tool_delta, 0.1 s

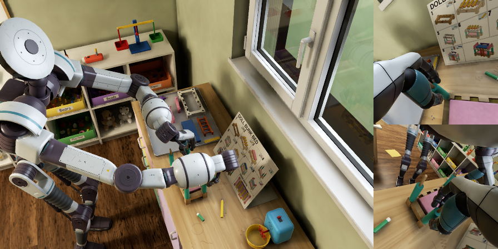R 20 1430 1010, -1 100 0, -80 0 59, 31, tips 21 32 153, 34 84 154, 9 83 154. L -63 1428 1218, 0 100 -1, -63 0 -77, 29, tips 22 -33 153, 34 -82 155, 9 -83 154. Base. Camera 1564, -3 71 70, 100 5 0

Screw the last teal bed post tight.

R500499500500501499487t500507500i500493500m500495500 L501500500500500500492t500496500i500505500m500504500 B500500500
